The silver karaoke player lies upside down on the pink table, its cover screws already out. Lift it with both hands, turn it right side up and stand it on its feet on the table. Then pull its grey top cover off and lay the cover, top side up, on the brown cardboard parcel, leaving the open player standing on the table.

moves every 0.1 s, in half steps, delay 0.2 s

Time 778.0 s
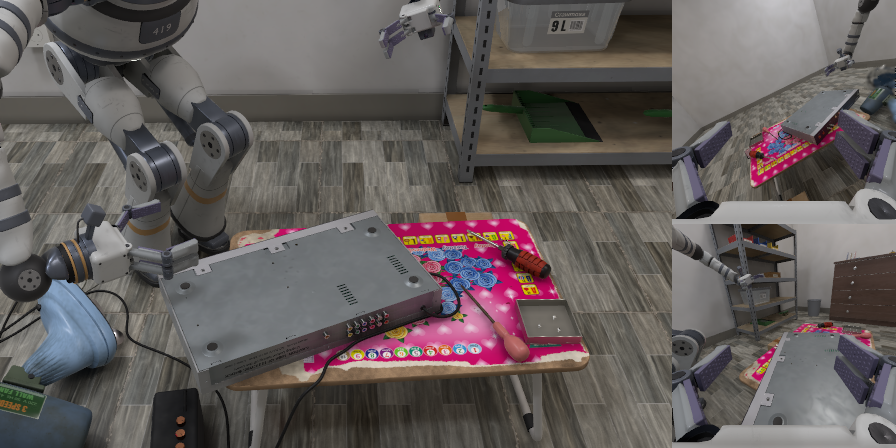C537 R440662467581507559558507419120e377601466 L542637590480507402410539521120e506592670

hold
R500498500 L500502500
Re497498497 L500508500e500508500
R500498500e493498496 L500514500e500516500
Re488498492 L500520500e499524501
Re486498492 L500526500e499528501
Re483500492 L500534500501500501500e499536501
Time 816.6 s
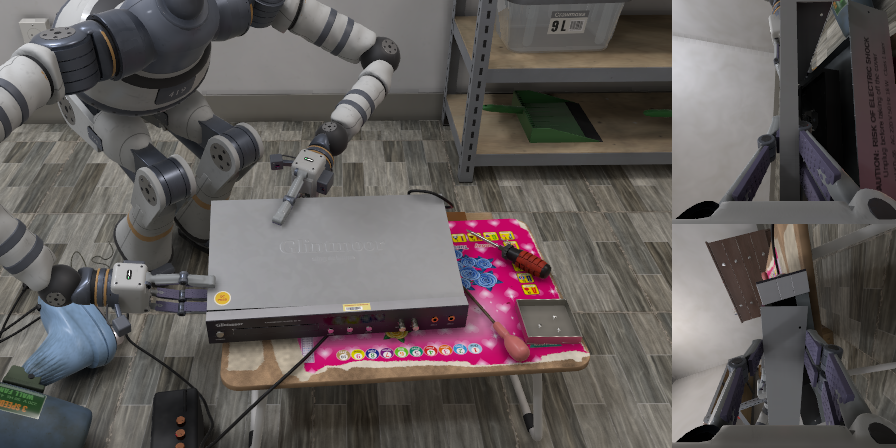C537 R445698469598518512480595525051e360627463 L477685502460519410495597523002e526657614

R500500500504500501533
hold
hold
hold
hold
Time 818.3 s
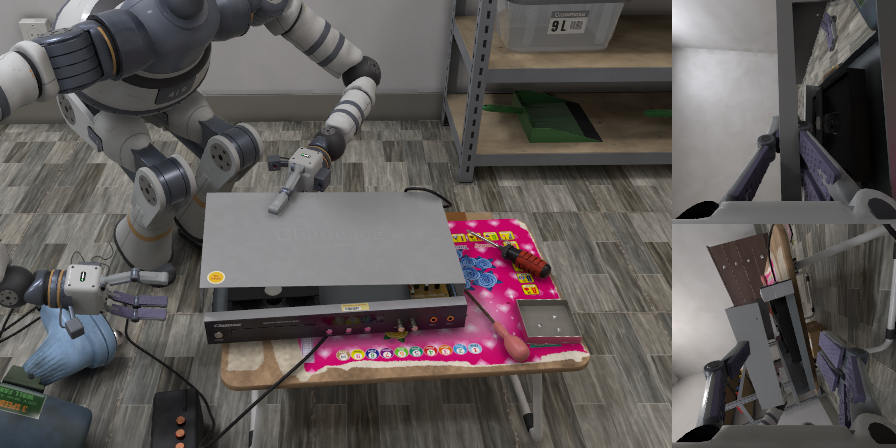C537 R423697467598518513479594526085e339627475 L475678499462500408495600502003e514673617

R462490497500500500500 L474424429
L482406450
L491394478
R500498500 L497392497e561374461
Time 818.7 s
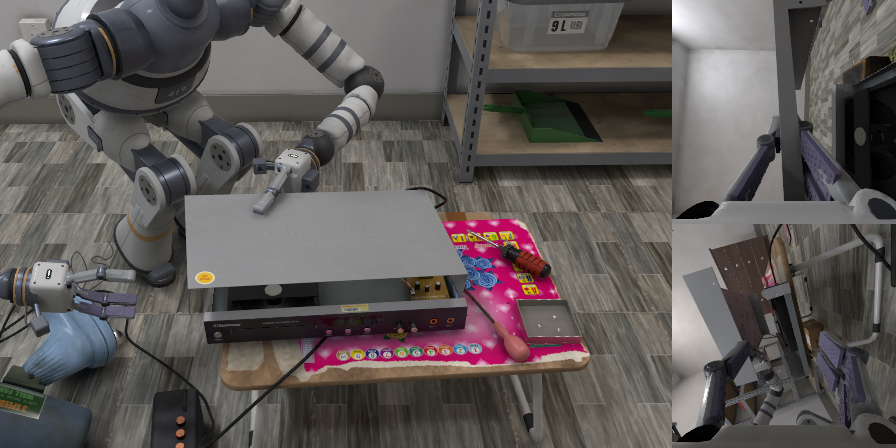C537 R415695466598518512479594527085e330629485 L470664485463496407495600498004e521664600

L503402508e542396485
L502420510e525428496
L502454507e511464500
L501482501e504490501
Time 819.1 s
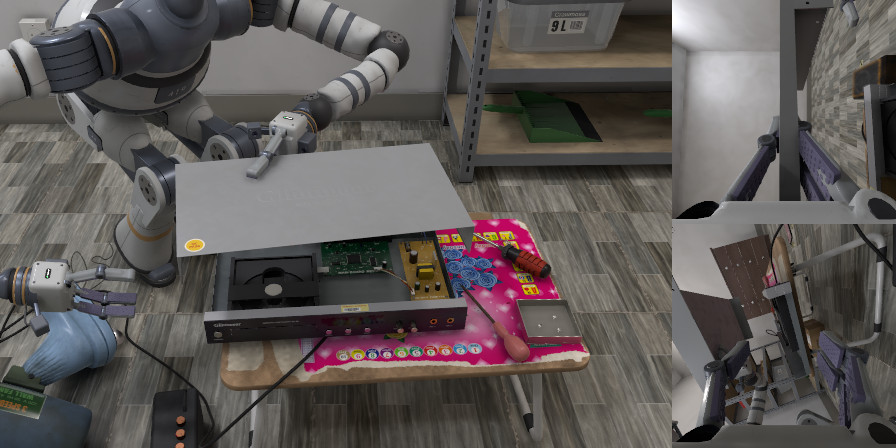C537 R414695466598518512479594527085e330629485 L470646486461498408498600499002e530642594

Le500502500
hold
hold
L505498518493498493500
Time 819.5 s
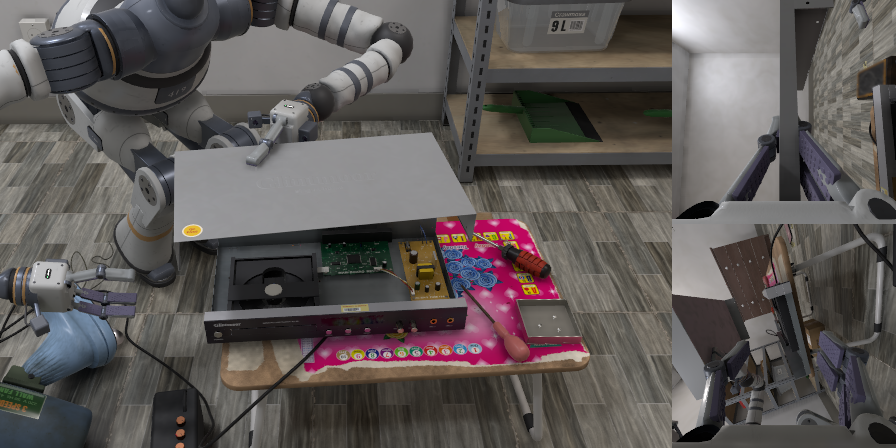C537 R415695466598518512479594527085e330629485 L470644486461498408498600498002e531641594

L514502541487496488500
L525510573480494484500
L531518598474494481500
L531518595475494482500
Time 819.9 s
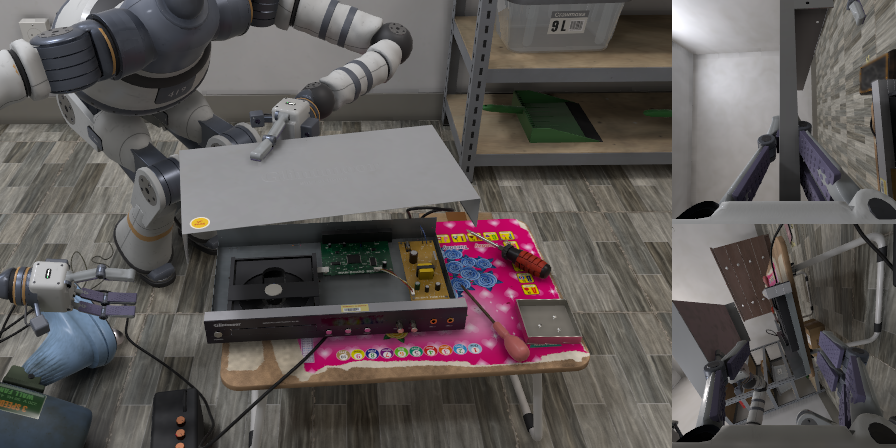C537 R415695466598518512480594527085e330629485 L473645493463493407504600491002e531645603

L522516570483494486500e463558597
L514510546487496490500e465542566
L512510539490496493500e465536558
L512510539491496492500e473520555
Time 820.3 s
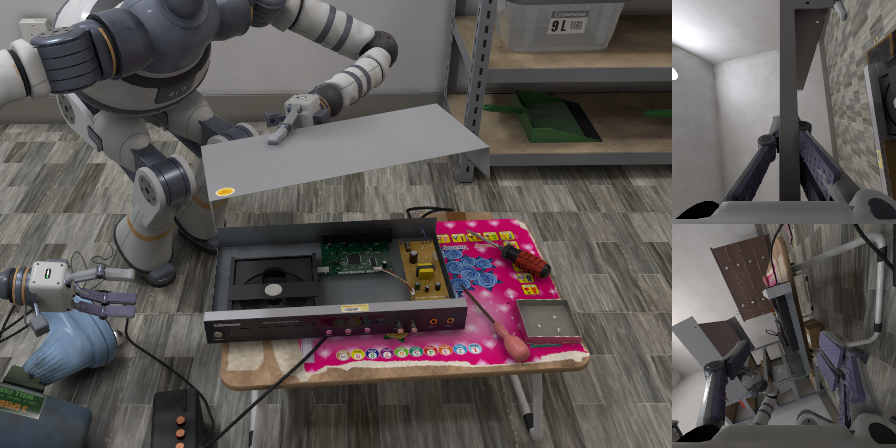C537 R415695466598518512480594527085e330629485 L478648508466485407512597479002e524658624

L514512541491496492500e496486545
L520518563486496492500
L528526593481496491500
L533534614480496489500
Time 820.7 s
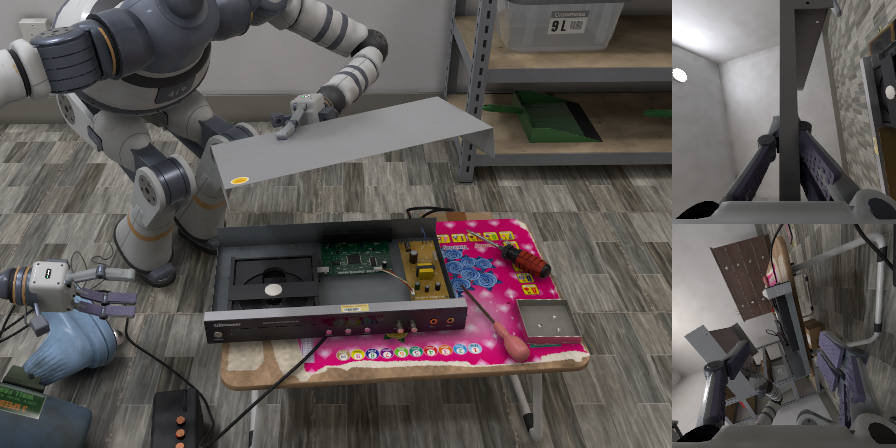C537 R415695466598518512479594527085e330629485 L481651518469480407516595474002e522656634

L533540616481500491500
L533544614484500491500
L535548615486500492500
L536550614488500492500
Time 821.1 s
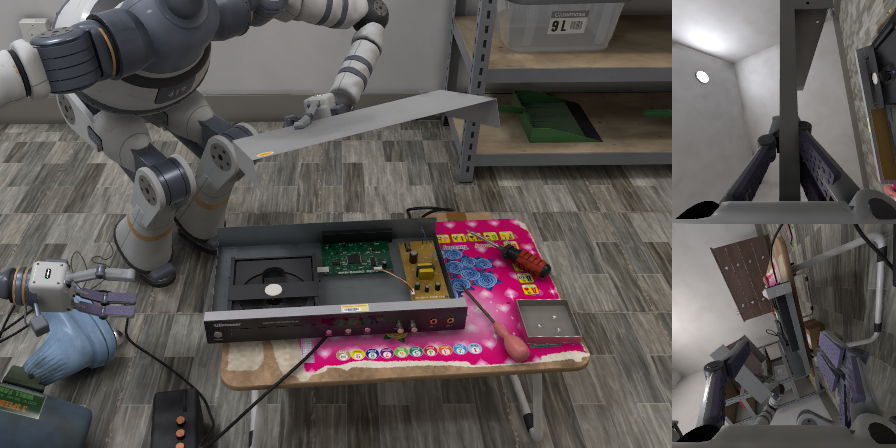C537 R415695466598518512480594527085e330629485 L489661544471468410522590461002e521643649

L536552611490500493500
L537556609
L536558608
L536562605503500497500
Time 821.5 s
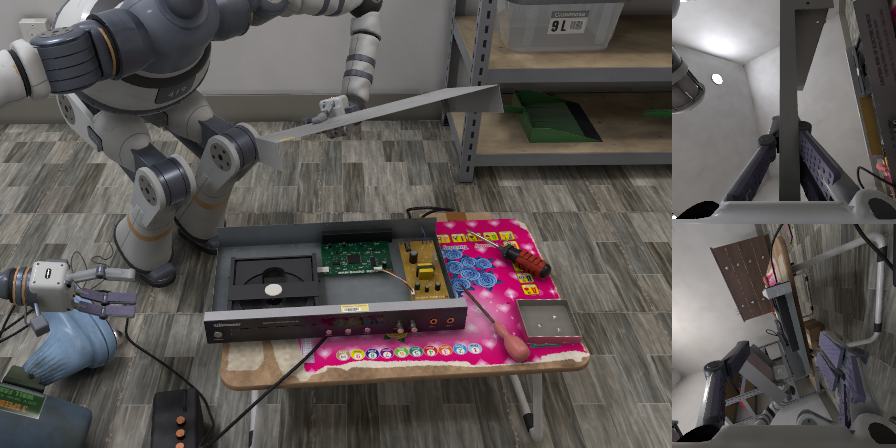C537 R415695466598518512480594527085e330629485 L495670563471464411524587457002e518637655

L537568601508500500500
L540576595517500502500
L539584589526498505500e490512507
L540592577534494507500
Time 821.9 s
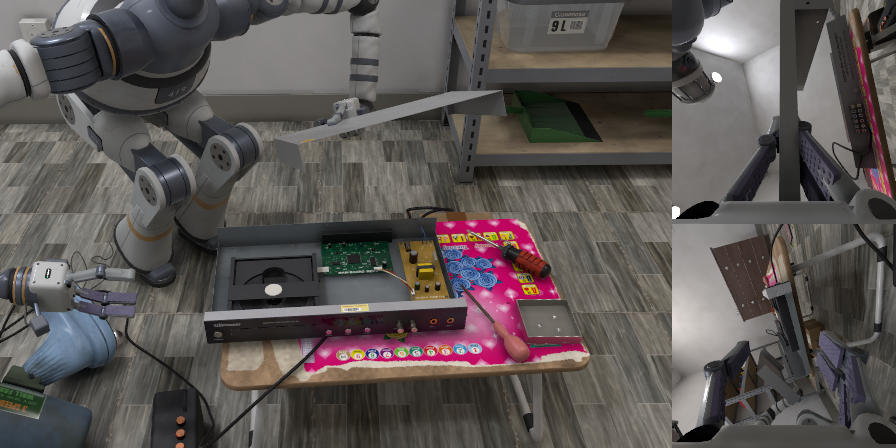C537 R415695466598518512479594527085e330629485 L503684584472468410522590462002e516638657

L544600561540488513500
L551602534541482514500
L557602510540476513500
L563596477534470513500
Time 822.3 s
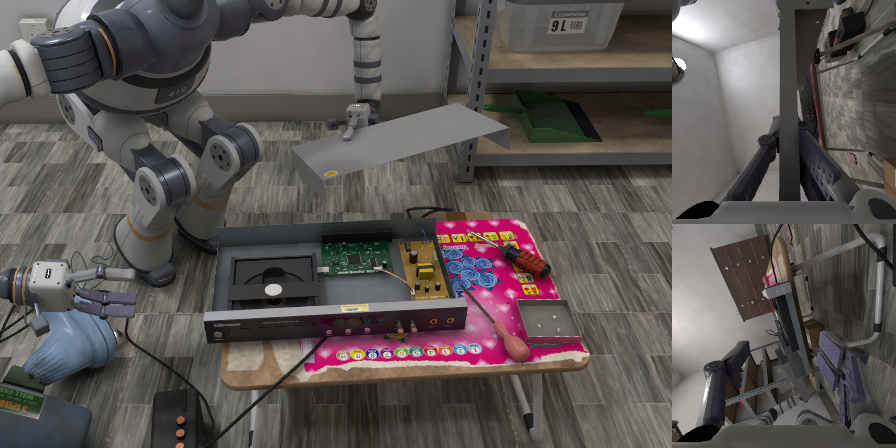C537 R415695466598518512479594527085e329629485 L512703596481490402513598487002e515642657

L569586450526462511500
L573576429514456511500e495552473
L574564416504456507500e491564466
L572554409496456504500
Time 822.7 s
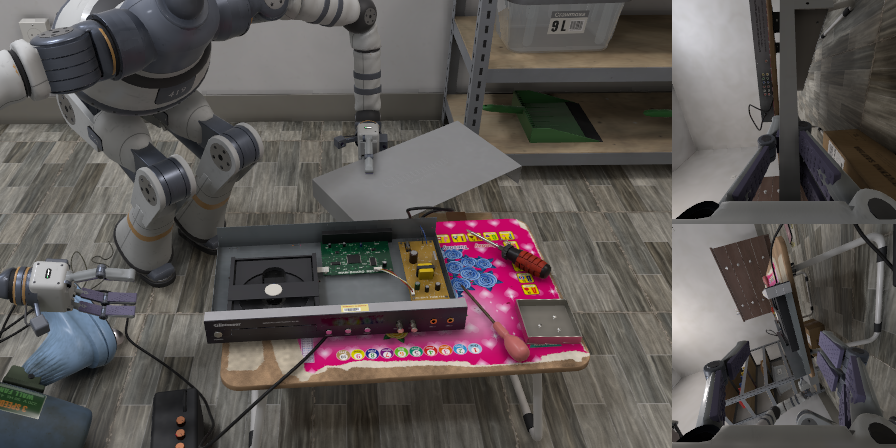C537 R415695466598518512480594527085e330629485 L526722585509507401500600507002e515650653

L573548402493454502500
L569546400489454500500
L565544405487458496500
L543554436493472496500
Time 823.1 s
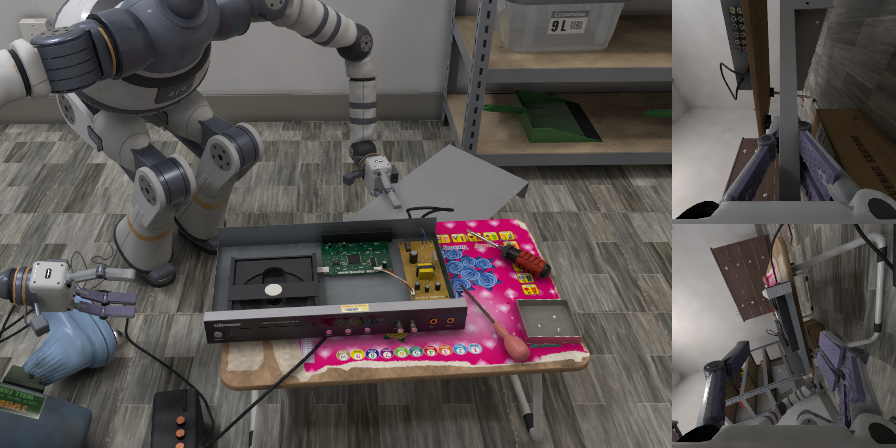C537 R415695466598518512479594527085e330629485 L539731569536502407495600501002e512665642

L518566475
L501566501
L499554504
L501540501
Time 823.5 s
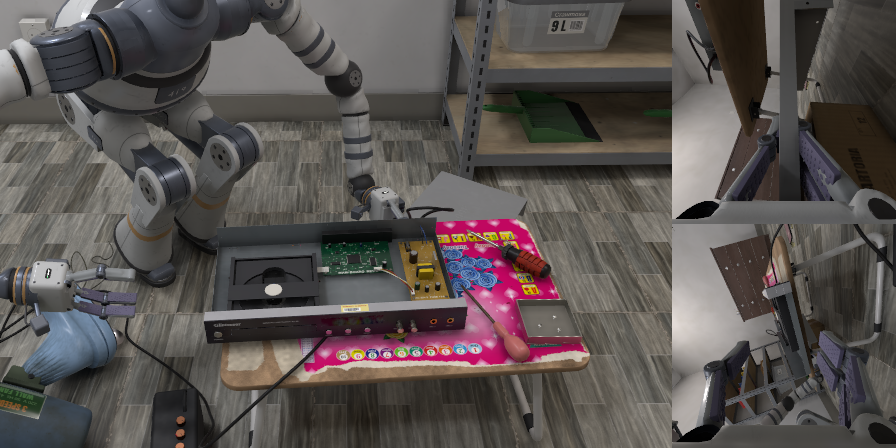C537 R415695466598518512479594527085e330629485 L544743561546498411496600495002e504679626

L500528500
hold
hold
hold
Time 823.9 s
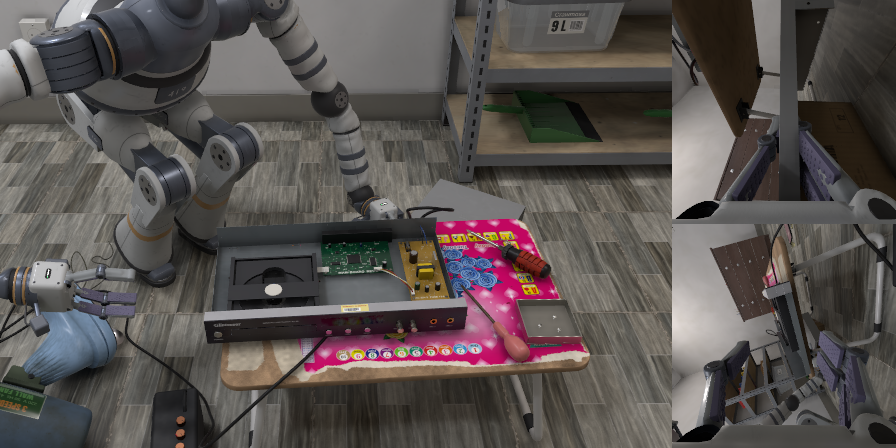C537 R415695466598518512479594527085e330629485 L544748561546499411498600498002e498685618

L500500500499498501540
L500500500499498501540
L500500500499498501540
L500500503499498501540
L499504507503498503540
L493506516510498507540e523478549
L477506542522500512534e541454594
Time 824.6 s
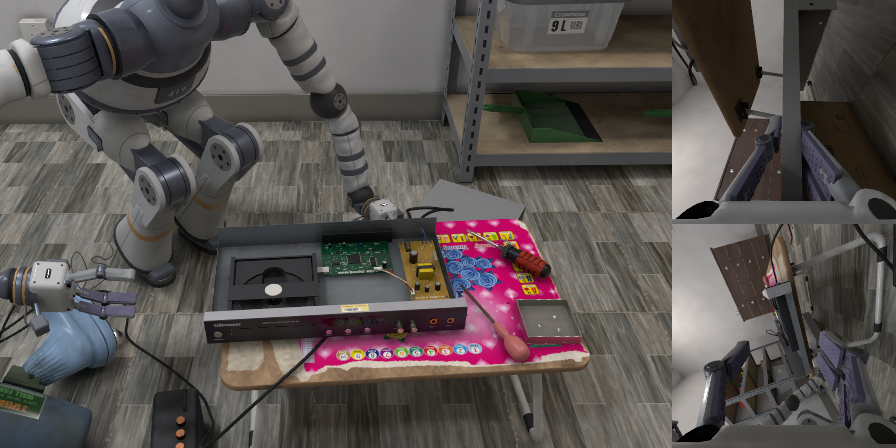C537 R415695466598518512479594527085e330629485 L544749561547499412497600497028e498685619

L462502569529502516500
L452500589533504517500
L450498593533504517500
L454484586532504516500
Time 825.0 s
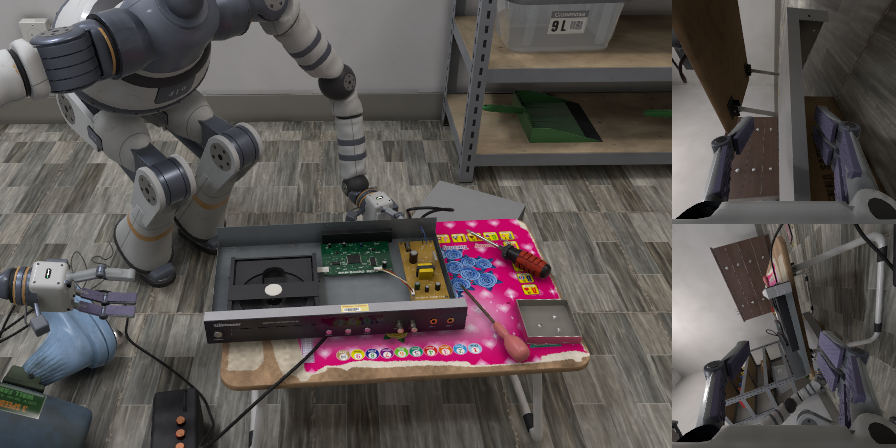C537 R415695466598518512480594527085e330629485 L538750573546519414488598515075e506673638

L461462570529502516500
L472434550524502515500
L480422536522502512500
L489442517
